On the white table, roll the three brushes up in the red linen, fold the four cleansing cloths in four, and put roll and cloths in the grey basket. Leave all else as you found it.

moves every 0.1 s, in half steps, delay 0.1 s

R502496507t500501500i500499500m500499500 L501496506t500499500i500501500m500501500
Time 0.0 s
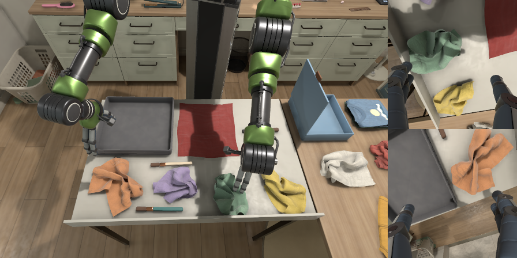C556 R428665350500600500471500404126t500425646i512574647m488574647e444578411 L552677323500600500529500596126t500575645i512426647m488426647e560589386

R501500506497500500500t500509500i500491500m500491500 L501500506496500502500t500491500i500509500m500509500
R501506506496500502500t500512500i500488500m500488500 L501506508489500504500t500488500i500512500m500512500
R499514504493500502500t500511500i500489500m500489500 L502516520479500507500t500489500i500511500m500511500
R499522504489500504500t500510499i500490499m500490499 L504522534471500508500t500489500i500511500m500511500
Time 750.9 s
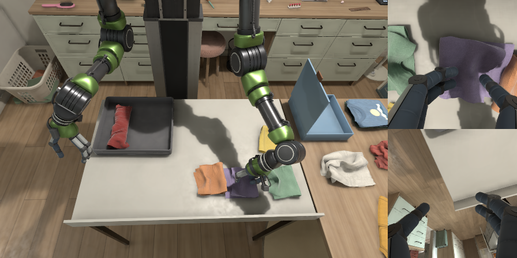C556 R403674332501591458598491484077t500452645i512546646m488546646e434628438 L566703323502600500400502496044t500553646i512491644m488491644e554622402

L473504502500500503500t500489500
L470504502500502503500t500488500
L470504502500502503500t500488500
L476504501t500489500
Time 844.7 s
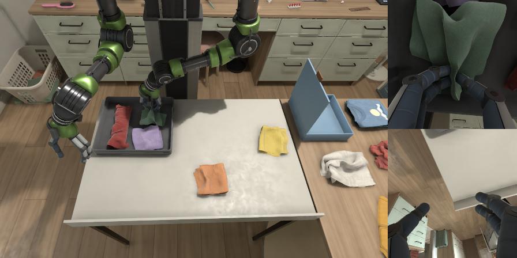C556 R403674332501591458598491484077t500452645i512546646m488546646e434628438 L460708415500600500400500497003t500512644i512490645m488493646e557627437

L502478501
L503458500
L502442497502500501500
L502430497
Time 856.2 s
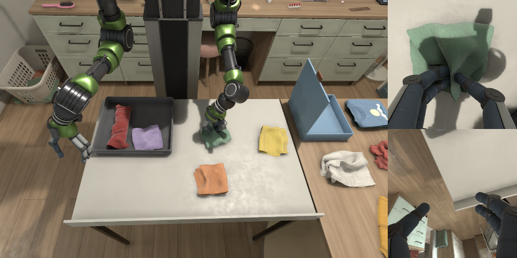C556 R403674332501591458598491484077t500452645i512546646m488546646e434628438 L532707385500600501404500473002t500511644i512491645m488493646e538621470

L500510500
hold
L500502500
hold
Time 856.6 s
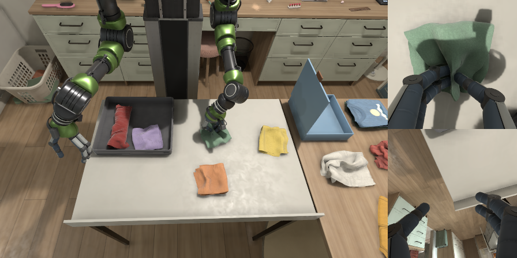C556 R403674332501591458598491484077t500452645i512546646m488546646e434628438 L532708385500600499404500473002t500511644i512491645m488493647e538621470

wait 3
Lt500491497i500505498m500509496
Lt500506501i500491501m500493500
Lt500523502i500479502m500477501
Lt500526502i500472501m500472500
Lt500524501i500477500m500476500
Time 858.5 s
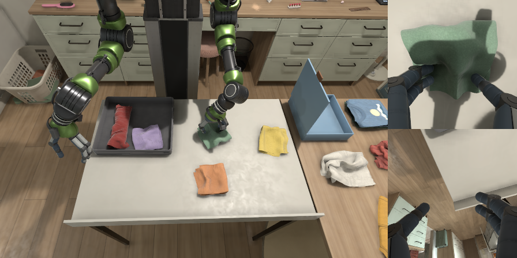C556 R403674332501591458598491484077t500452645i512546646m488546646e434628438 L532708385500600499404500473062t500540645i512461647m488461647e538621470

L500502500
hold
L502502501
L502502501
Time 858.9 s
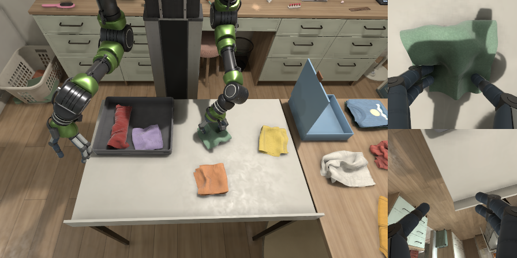C556 R403674332501591458598491484077t500452645i512546646m488546646e434628438 L531709385500600499404500473062t500540645i512461647m488461647e538621469

L502504501
hold
L499504502
hold
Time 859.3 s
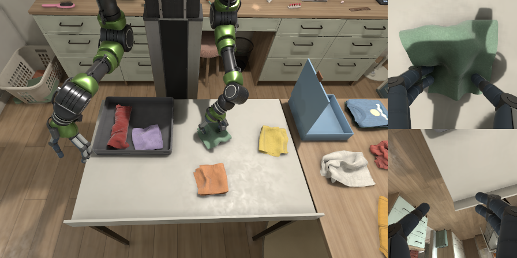C556 R403674332501591458598491484077t500452645i512546646m488546646e434628438 L532709385500600499404500473062t500540645i512461647m488461647e538621469

hold
L502502501t500500501
L502504501
hold
Lt500499500
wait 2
L500492500
L499484502
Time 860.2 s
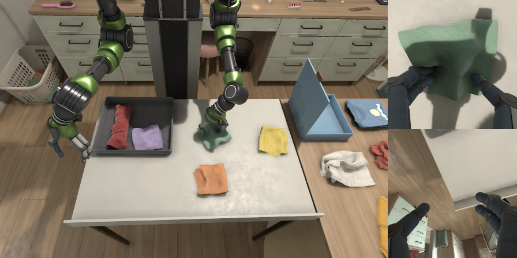C556 R403674332501591458598491484077t500452645i512546646m488546646e434628438 L532709385500600499404499473062t500540646i512461647m488461646e538621469

L500470500
L500458500500498500500
L502452494501496498500
L504452485501492498500
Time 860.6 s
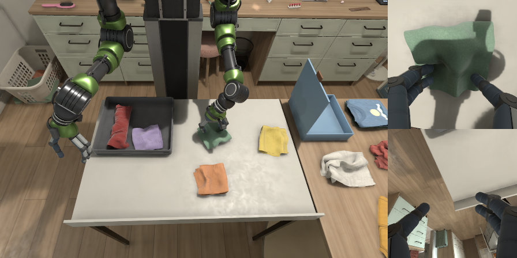C556 R403674332501591458598491484077t500452645i512546646m488546646e434628438 L532705385500600499404500473062t500540646i512461647m488461646e538621471

L506454477501488498500
L507458472500486500500
L507462472500484500500
L507466472500484500500
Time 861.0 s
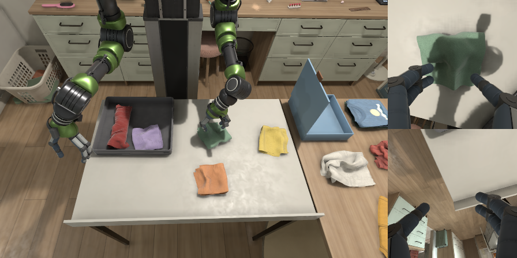C556 R403674332501591458598491484077t500452645i512546646m488546646e434628438 L532697381500600500406500467062t500540646i512461647m488461646e538621470

L506472479500484500500
L505480484500488500500
hold
hold
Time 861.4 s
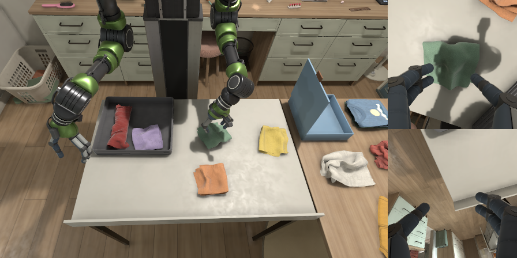C556 R403674332501591458598491484077t500452645i512546646m488546646e434628438 L533693378500600500409500460062t500540646i512461647m488461646e538621469

L501498498
hold
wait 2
L500506503500498500500t500505500i500495500m500495500
L500516503
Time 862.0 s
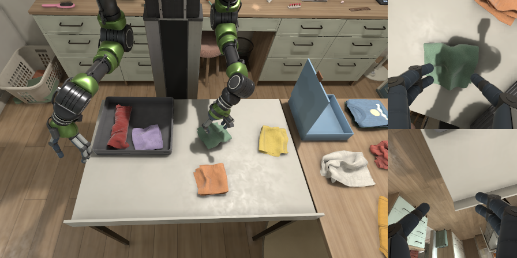C556 R403674332501591458598491484077t500452645i512546646m488546646e434628438 L533693377500600500409500459062t500540646i512461647m488461646e538622468

L499528504i500496500
L499536504500498500500
L499540504499496502500t500501500
L500542503
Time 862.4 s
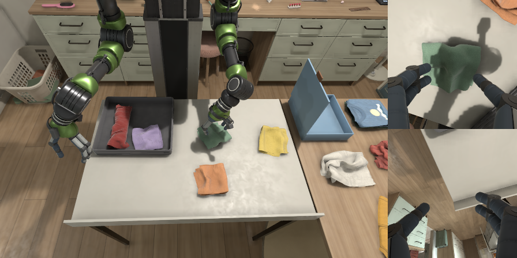C556 R403674332501591458598491484077t500452645i512546646m488546646e434628438 L533696377500600500409501458071t500544646i512457647m488457646e538622468

L500540503499496502500
L499536504
L499530504500498500500
L500522503
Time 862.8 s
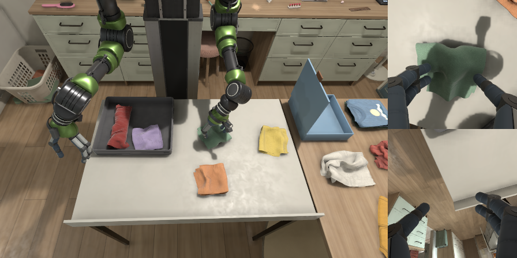C556 R403674332501591458598491484077t500452645i512546646m488546646e434628438 L533704378500600500410500456071t500545646i512456647m488456646e538622467

hold
hold
hold
hold
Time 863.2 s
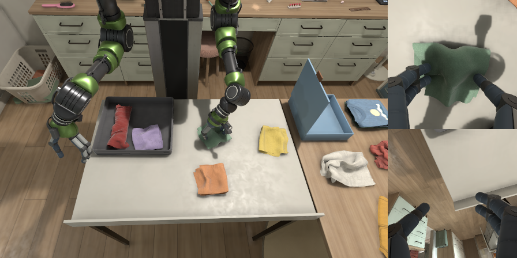C556 R403674332501591458598491484077t500452645i512546646m488546646e434628438 L533706378500600500411500455071t500545646i512456647m488456646e538622466

L499504502
L499510502
L499516502
L500520503
L502522501
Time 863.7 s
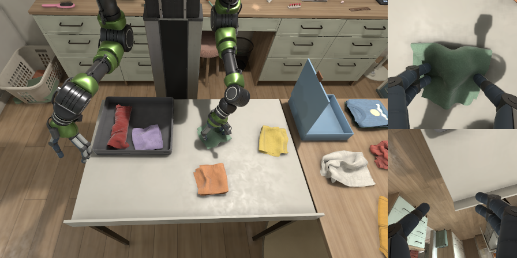C556 R403674332501591458598491484077t500452645i512546646m488546646e434628438 L533708378500600500411500455071t500545646i512456647m488456646e539622466

L502522501
L500518500
L499516502
L500512503t500501500m500500501
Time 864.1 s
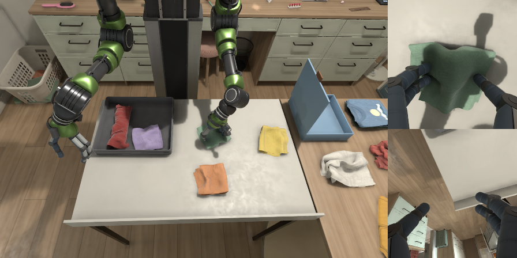C556 R403674333502591458598491484077t500452645i512546646m488546646e434628438 L533710378500600500411500455071t500544645i512456646m488455646e539623465

L502508501500500500500
L502506501t500502500m500501501
hold
hold
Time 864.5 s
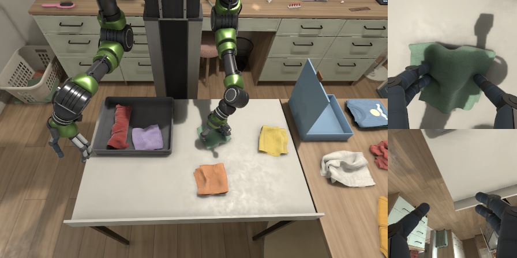C556 R403674333501591458598491484077t500452645i512546646m488546646e434628438 L533710378500600500411500455071t500545645i512456646m488456646e539623465

Lm500501501
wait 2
Lt500495500i500505500m500505500
hold
L502504501t500495500i500505500
L500504503t500495500i500505500m500505500
Lt500495500i500505500m500505500
Lt500495500i500505500m500505500
Lt500495500i500505500m500505500
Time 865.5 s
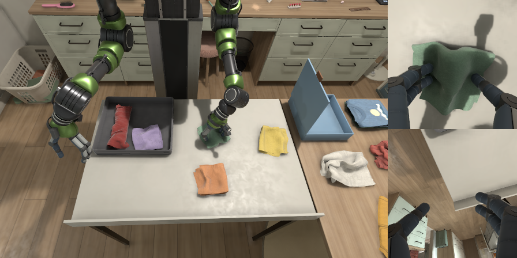C556 R403674332501591458598491484077t500452645i512546646m488546646e434628438 L533710378500600500411500455061t500539645i512462646m488460646e539623466

L500506503t500495500i500505500
Lt500495500i500505500m500505500
Lt500495500i500505500m500505501
L500504503i500505500
Lt500495500i500505500m500505500
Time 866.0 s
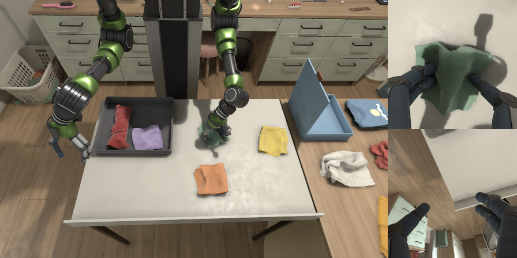C556 R403674332501591458598491484077t500452645i512546646m488546646e434628438 L533709378500600500411500455052t500534645i512467646m488464646e539623466

Li500505500m500505500
Lt500496500i500505500
L500506503t500496500i500505500m500504500
Lt500496500i500505500m500504500
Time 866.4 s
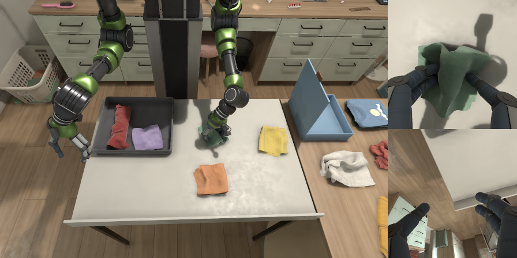C556 R403674332501591458598491484077t500452645i512546646m488546646e434628438 L533709378500600500411500455045t500531645i512471647m488468646e539623466

Lt500496500i500505500m500504500
Lt500496500i500505500m500504500
L502504501t500496500i500505500
Lt500496500i500505500m500504500
Lt500496501i500505500m500500501
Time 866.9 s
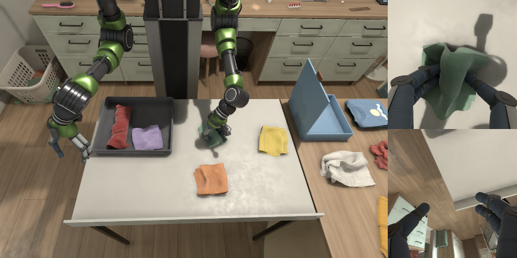C556 R403674332501591458598491484077t500452645i512546646m488546646e434628438 L533709378500600500411500455037t500528645i512476647m488471646e539623466

L500506503t500496501i500505500m500499501
Lt500495500i500505500
L500506503t500494500i500505500
Lt500499500i500506500m500499500
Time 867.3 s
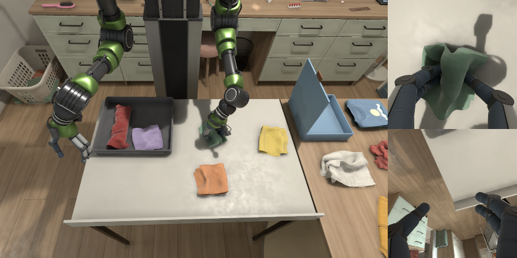C556 R403674333502591458598491484077t500452645i512546646m488546646e434628438 L533709378500600499411500455031t500524646i512480647m488471646e539623466

Li500506500
Li500507499
L500504503i500507499
hold
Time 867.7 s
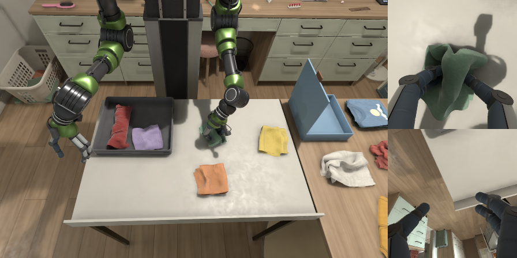C556 R403674333501591458598491484077t500452645i512546646m488546646e434628438 L533709378500600499411500455029t500524646i512485647m488471646e539623466

Li500506500
L502506501i500505500
Li500506500
Li500507499
hold
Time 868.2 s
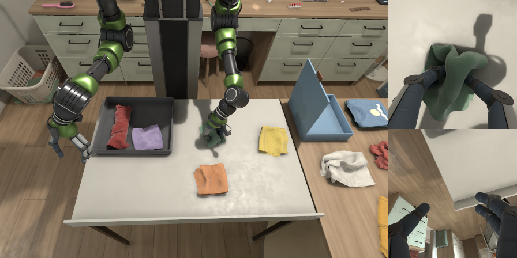C556 R403674333501591458598491484077t500452645i512546646m488546646e434628438 L533709378500600499411500455027t500524646i512491647m488471646e539623466

L500504503i500507499
hold
Li500506499
L500506503t500499500i500502499
Lt500492498i500506497m500505499
Lt500486496i500511495m500510498
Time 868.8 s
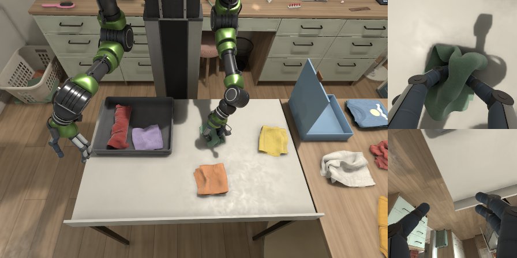C556 R403674332501591458598491484077t500452645i512546646m488546646e434628438 L533709378500600499411500455025t500525646i512494647m488471646e539623466

Lt500482493i500514493m500513497
Lt500484494i500514493m500511497
Li500513494m500508498
L500502500
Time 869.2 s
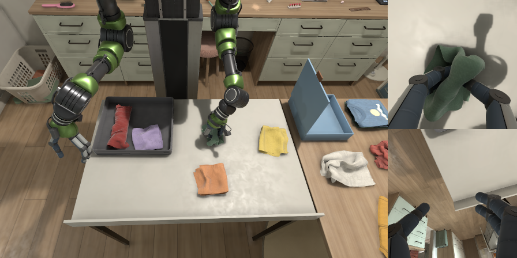C556 R403674332501591458598491484077t500452645i512546646m488546646e434628438 L533710378500600500411500455008t500516643i512497645m488483644e539623466

L500504500i500514495
Lt500489497
Lt500488496i500514494
L500506503i500514494m500503500
Li500515494
hold
Lt500487495m500503499
L500506500
Li500515493m500503499
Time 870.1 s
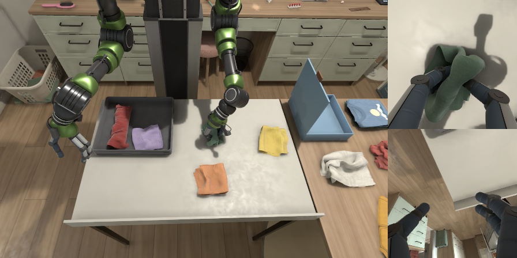C556 R403674333501591458598491484077t500452645i512546646m488546646e434628438 L533710378500600499411500455007t500515643i512498646m488485644e539623466

hold
hold
L500504503
hold
hold
Lm500503499
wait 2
L500490500
L499478502
L497458500
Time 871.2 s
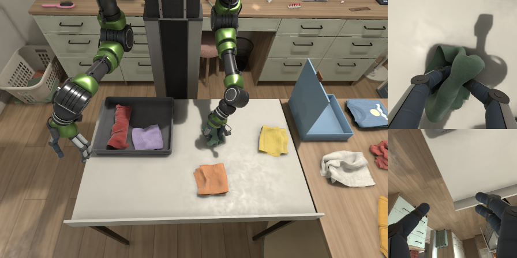C556 R403674332501591458598491484077t500452645i512546646m488546646e434628438 L533709378500600500411500455007t500515643i512498647m488485644e539623466

L496442502502500501500
L492432507502502501500
L487430510502504501500t500487495
L482430513500506500500
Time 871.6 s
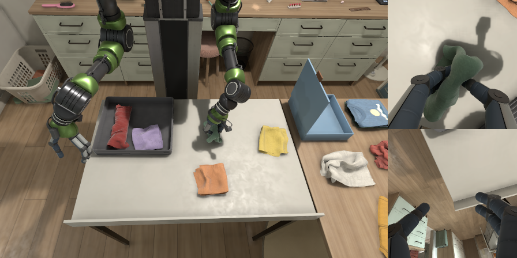C556 R403674332501591458598491484077t500452645i512546646m488546646e434628438 L532699378500600500410500456006t500515643i512498647m488485644e539621469

L475434516500508500500m500504499
L467438519500510500500
L459444519500512500500
L455454521500512500500t500487495
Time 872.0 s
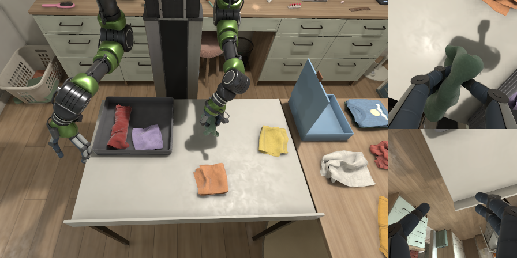C556 R403674332501591458598491484077t500452645i512546646m488546646e434628438 L527688381500600500408500461006t500515643i512497647m488486644e542620473

L454464520500510500500
L461474517500508500500
L470482512502506501500
L481492508
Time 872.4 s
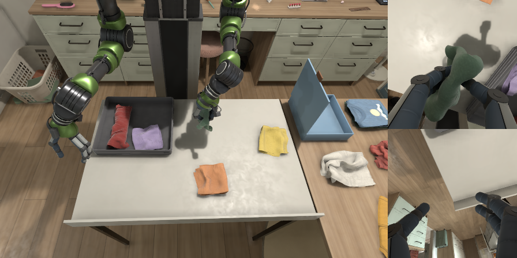C556 R403674332501591458598491484077t500452645i512546646m488546646e434628438 L521684383501600500406501465006t500515644i512497647m488486644e547619474

hold
hold
hold
hold
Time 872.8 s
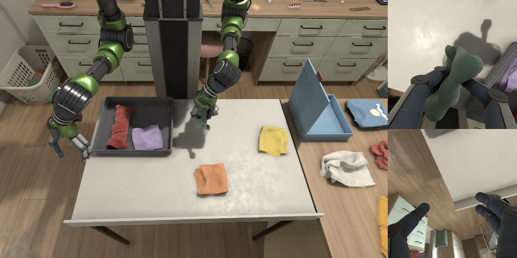C556 R403674332501591458598491484077t500452645i512546646m488546646e434628438 L519683384500600501406500466006t500515644i512497647m488486644e549619474

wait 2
L482494506497504500500
L460490515497508500500
L433486523497514500500
L414484531500518500500
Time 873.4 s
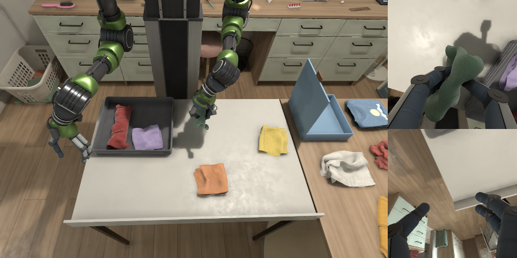C556 R403674332501591458598491484077t500452645i512546646m488546646e434628438 L517682384500600500405500468006t500515644i512497647m488486644e551619474

L400486536500520500500
L395488539500520500500
L392492539499518502500t500487495
L394496541499518502500
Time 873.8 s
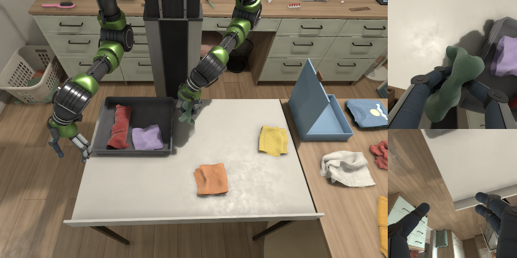C556 R403674332501591458598491484077t500452645i512546646m488546646e434628438 L502680390501600500403501477006t500515644i512497647m488486644e563620467

L394502541500516503500
L395506542500516503500
L394510543500514503500
L396516545500514500500
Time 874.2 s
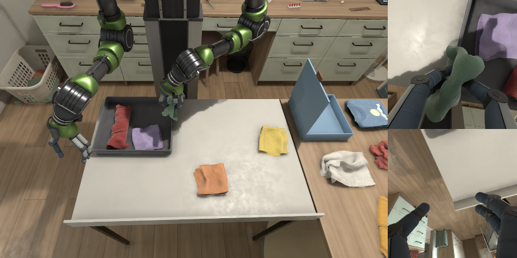C556 R403674332501591458598491484077t500452645i512546646m488546646e434628438 L483681397500600499401500488006t500514644i512497647m488486644e567623451

L400526543500512500500
L404538541502512501500m500504499
L420558533502510501500
L438578527
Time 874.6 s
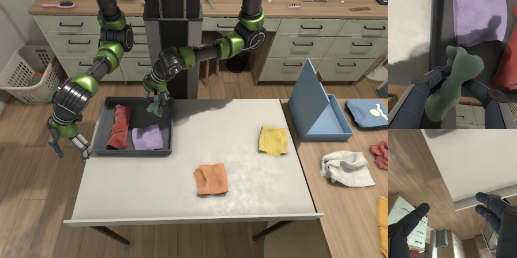C556 R403674332501591458598491484077t500452645i512546646m488546646e434628438 L466685403501600499400501495006t500514644i512497647m488486644e560626441

L462588519t500487495
L480588512499502502500
L492574507
L499556504t500486494
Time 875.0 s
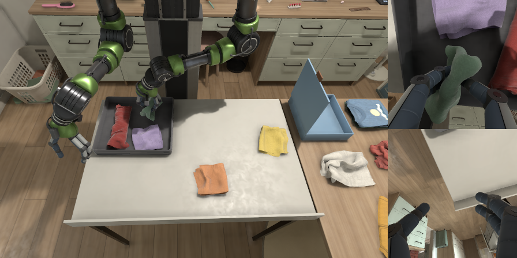C556 R403674332501591458598491484077t500452645i512546646m488546646e434628438 L460699406501600499400501497006t500514644i512497647m488486644e555627438

L500532503
L502516501
hold
hold
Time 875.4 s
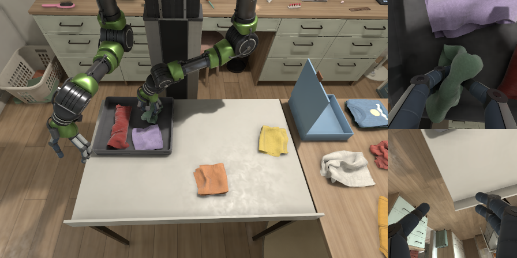C556 R403674332501591458598491484077t500452645i512546646m488546646e434628438 L459705406500600499400500497005t500514644i512497647m488486644e555628438

hold
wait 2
L502504501
L500510500502500501500
L499514502
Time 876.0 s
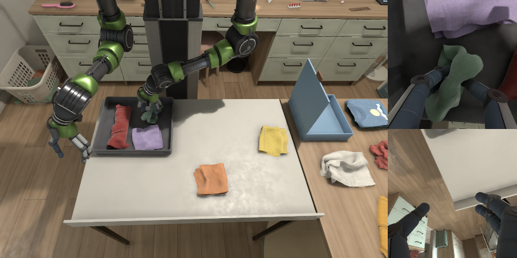C556 R403674332501591458598491484077t500452645i512546646m488546646e434628438 L460706406500600499400500497005t500514644i512497647m488486644e555628438

L499516502
L500516503
L502514501
L502512501
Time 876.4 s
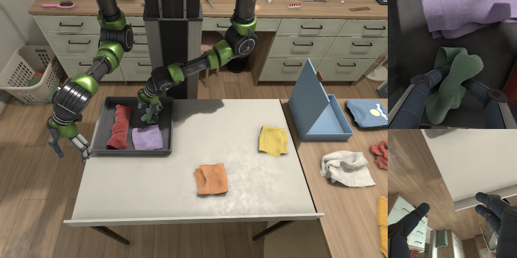C556 R403674332501591458598491484077t500452645i512546646m488546646e434628438 L459708406500600500400500497005t500514644i512497647m488486644e554628438

hold
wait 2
Lt500488495i500514493m500503499
Lt500501500i500498499m500493502
Lt500521502i500478501m500477503
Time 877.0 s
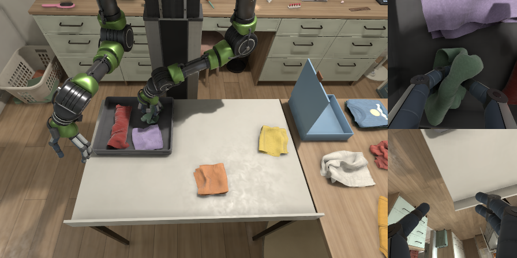C556 R403674332501591458598491484077t500452645i512546646m488546646e434628438 L459708406499600500400499497005t500514644i512497647m488486644e554628438

Lt500532502i500463501m500470502
Lt500533501i500462501m500471501
L505506504501500498500t500527499i500467499m500475499
Lt500518498i500468496m500481499
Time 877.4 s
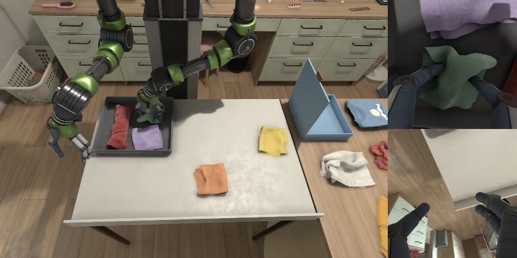C556 R403674332501591458598491484077t500452645i512546646m488546646e434628438 L459708406499600500400499497063t500544646i512468647m488459647e553628438

Lt500505499i500473495
Lt500499501i500482497
Lt500492501i500509501m500506501
Lt500486501i500523503m500514501
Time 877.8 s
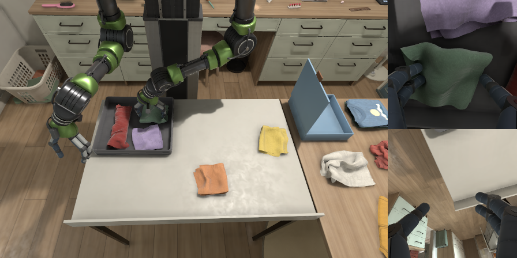C556 R403674332501591458598491484077t500452645i512546646m488546646e434628438 L459709406500600500400500497093t500554645i512441643m488446645e553628438

Lt500480499i500528501m500519500
L502502501t500483499i500521500m500519500
L502502501t500488498i500515499m500515499
Lt500494499i500510500m500511500
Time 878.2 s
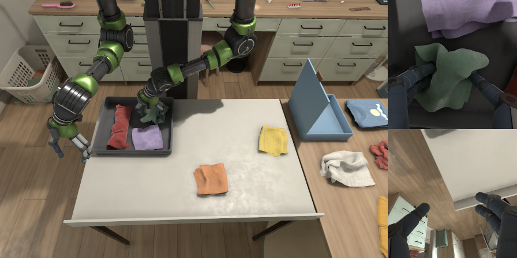C556 R403674332501591458598491484077t500452645i512546646m488546646e434628438 L459709406501600500400501497052t500534645i512468645m488462646e553628438

Li500507500m500508500
Lt500500501i500504501m500505501
hold
Lt500501501
